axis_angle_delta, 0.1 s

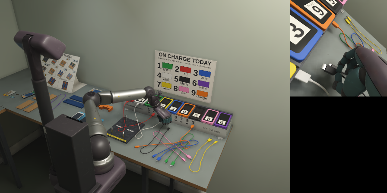R 584 -101 854, -1 0 -100, -2 -100 0, 0, tips 18 38 107, 20 52 108, 6 44 70, -10 41 62, -21 40 56. Base. Camera -618 -636 1802, 76 43 -49, 49 -87 0

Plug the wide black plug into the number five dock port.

position: 1.1 -0.5 -1.2; rotation: 0.15 -0.17 -0.97 0.3; thumb: 0.1 0.6 -0.3; index: 0.1 -0.7 -0.5; middle: 0.0 0.0 0.0; ring: 0.0 0.0 0.0; little: 0.0 0.0 -0.1
base: 0.0 0.0 0.0
